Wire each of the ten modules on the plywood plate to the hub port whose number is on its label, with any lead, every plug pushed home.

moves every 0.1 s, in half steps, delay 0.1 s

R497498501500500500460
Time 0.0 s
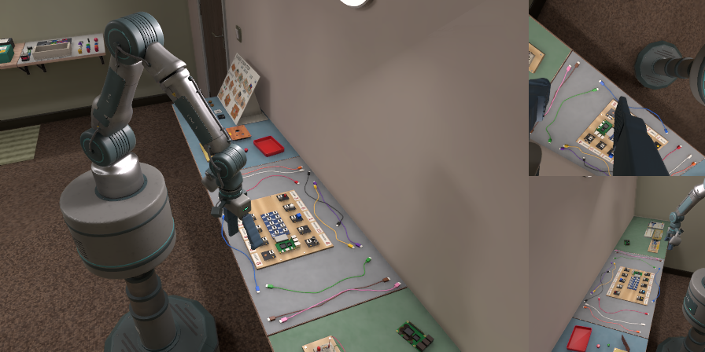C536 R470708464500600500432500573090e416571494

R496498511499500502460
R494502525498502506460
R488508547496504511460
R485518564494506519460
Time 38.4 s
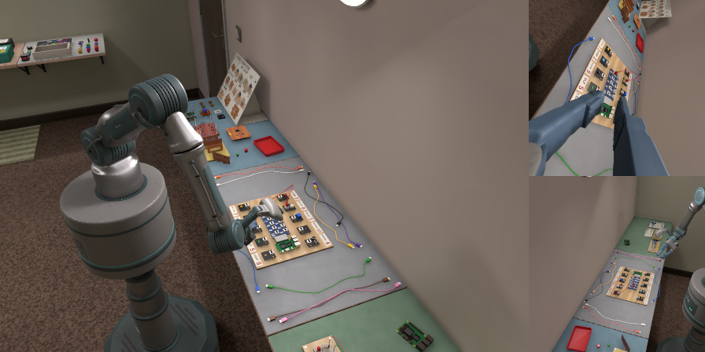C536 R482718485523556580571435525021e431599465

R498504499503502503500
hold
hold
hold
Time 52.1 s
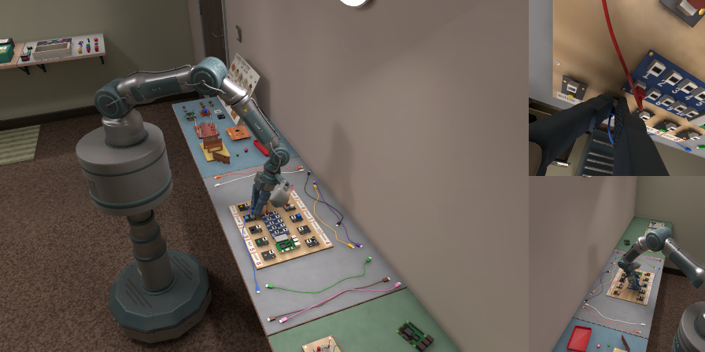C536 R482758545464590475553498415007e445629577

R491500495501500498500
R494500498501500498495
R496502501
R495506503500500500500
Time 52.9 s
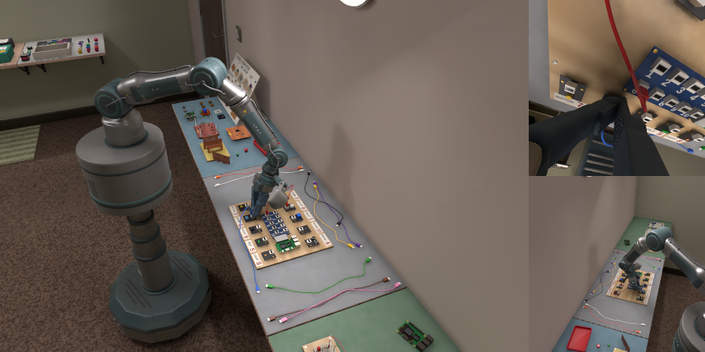C536 R481760545465590474553496415000e445629576

R492516499
R490516499
hold
R490516499
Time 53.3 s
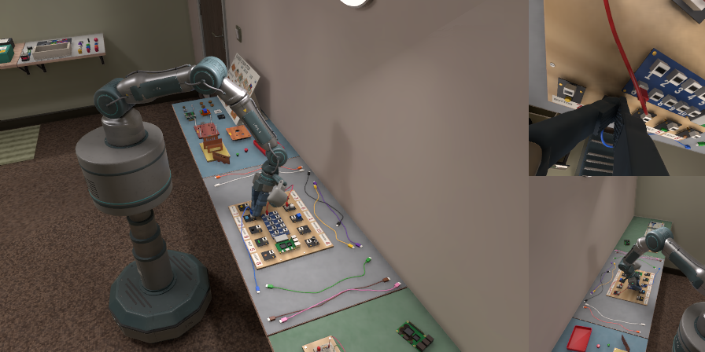C536 R481760545466590471553493415000e445629577

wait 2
R494510500506500502509
R498506499509500503500
R498502499
R496494499504500499500
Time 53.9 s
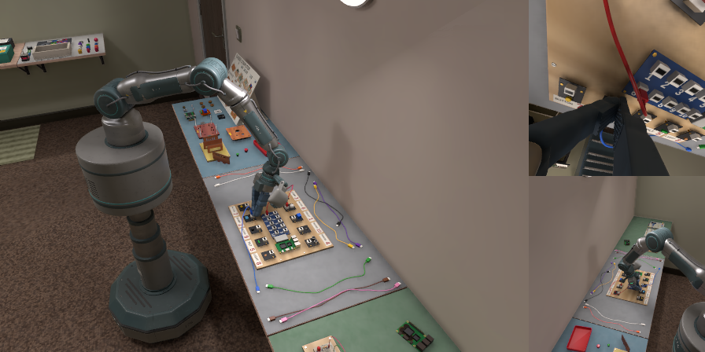C536 R482760545465590474553496415000e445630577

R494478500
R494462500
R496460499
R498470499
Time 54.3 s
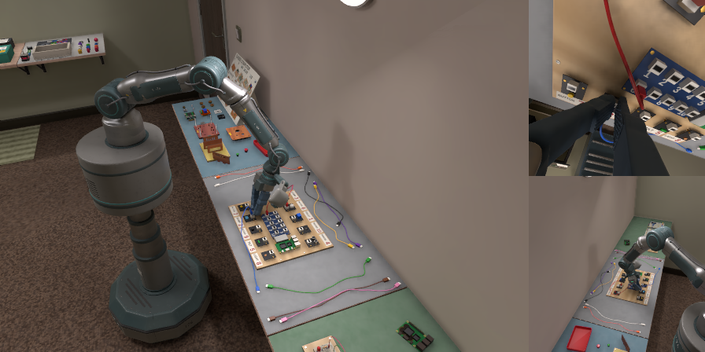C536 R482758545465590475553498415005e444627576

R498482499
R497488501
R497492501
hold
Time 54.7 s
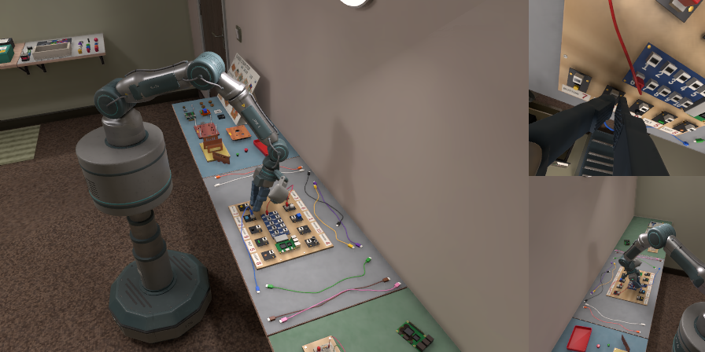C536 R481753545465590476553498415005e443624577

hold
hold
R498482499502502494508
R496468499506506489500
R494452498508508484500
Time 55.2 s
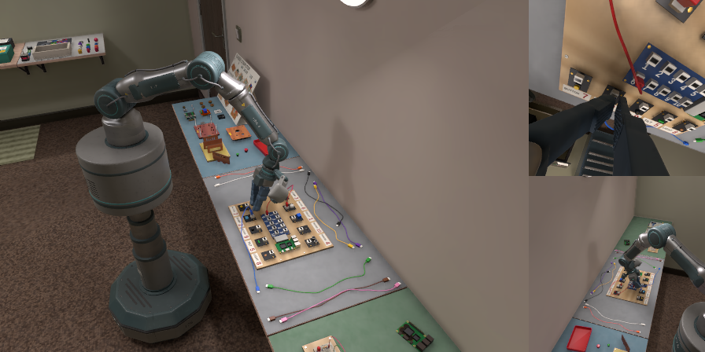C536 R482753545465591476553498415008e443623576

R492450497511510480500
R493456496515512475500
R491472495518514472500
R489496494516514472500
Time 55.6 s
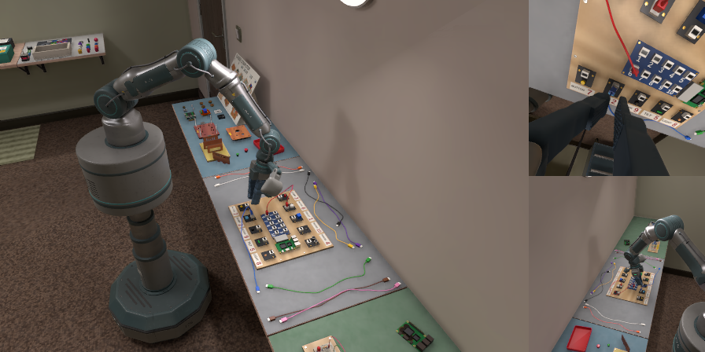C536 R481744544477596485547497412013e436610573

R491514495515514473500
R492526497511512479500
R495530496510508482500
R496526501506506487500
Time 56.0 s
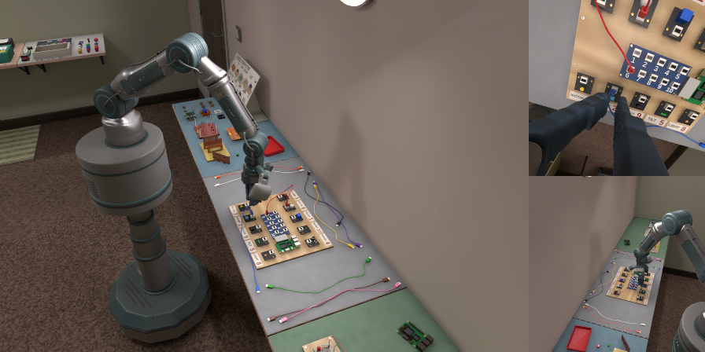C536 R480746543493600496538499407013e431605568

R498518499505504491500
R497508501
hold
hold
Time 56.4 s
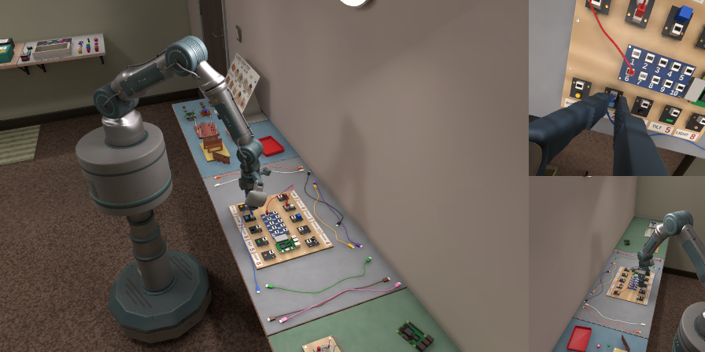C536 R480750543500600500535500406013e431607565

hold
R493502502
R490506505
R489510507
R494508506
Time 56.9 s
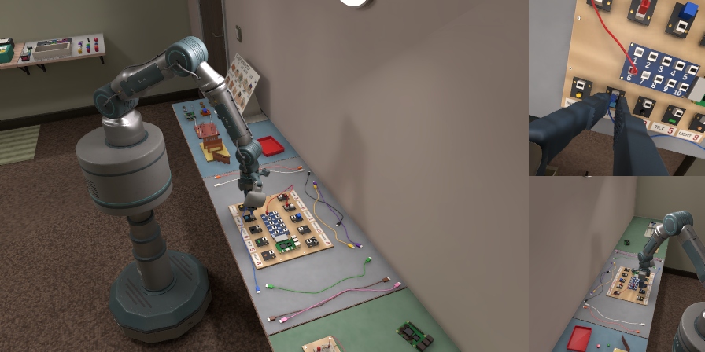C536 R479751544500600500535500406013e431607565

R494506506
R494502504
R496502505
R497506503
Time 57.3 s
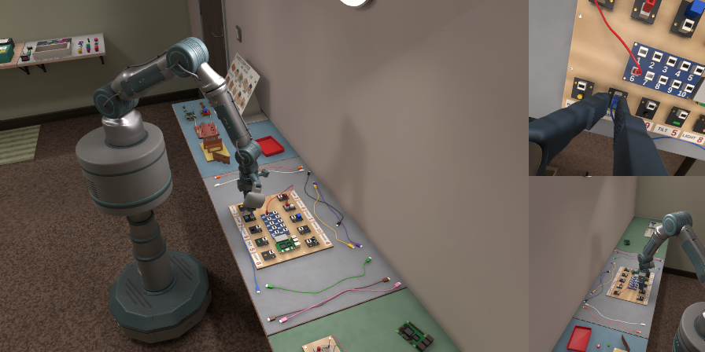C536 R478753545500600500535500406013e431608565

R500510500
R501514498
R501516498
R500520500
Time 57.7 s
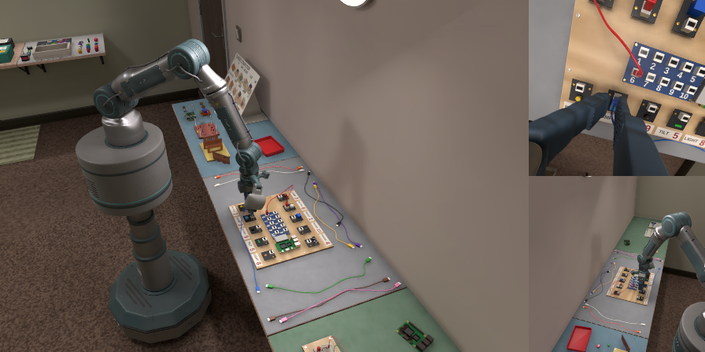C536 R479755545500600500535500406013e432609565

R498528499
R497532503500500500500
R494532504
R494534504
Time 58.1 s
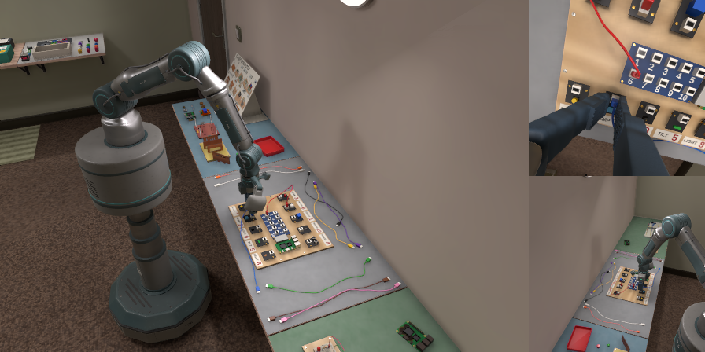C536 R479756544501600499535499406013e433611565

hold
hold
R495520503
R496506501
R496496501
